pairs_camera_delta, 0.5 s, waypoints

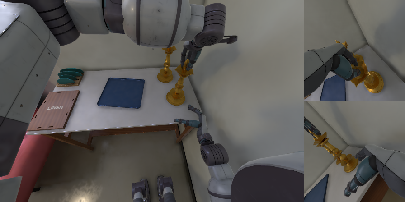R 201 79 627, -66 -35 66, 72 -52 45, 119, tips 21 -14 152, 30 130 154, 6 130 155. L 191 -197 559, -1 57 82, 4 82 -57, 13, tips 30 -41 153, 34 -74 154, 7 -76 154. Camera 651, 0 -57 -82

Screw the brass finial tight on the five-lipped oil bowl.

R: position x=+0 y=+0 z=+0 thumb thumb_x=+0 thumb_y=+0 thumb_z=+0 index index_x=+0 index_y=+0 index_z=+0 middle middle_x=+0 middle_y=+0 middle_z=+0 | L: position x=-1 y=-2 z=+1 rotation rx=+0.0 ry=+1.4 rz=+2.0 grip=-13 thumb thumb_x=-15 thumb_y=-25 thumb_z=-10 index index_x=-1 index_y=+10 index_z=-3 middle middle_x=+1 middle_y=+10 middle_z=-5
